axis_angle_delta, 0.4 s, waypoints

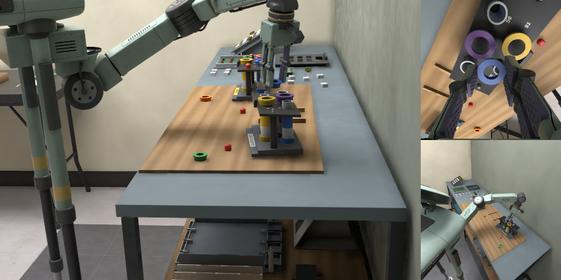R 635 -373 187, -1 18 -98, -100 -3 0, 37. Base. Camera -180 -1604 502, 43 85 -31, 89 -46 -5

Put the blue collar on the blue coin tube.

position: -0.7 -5.9 0.2; rotation: 0.24 -0.02 0.97 4.9; gripper: 2.8
base: 0.0 0.0 0.0
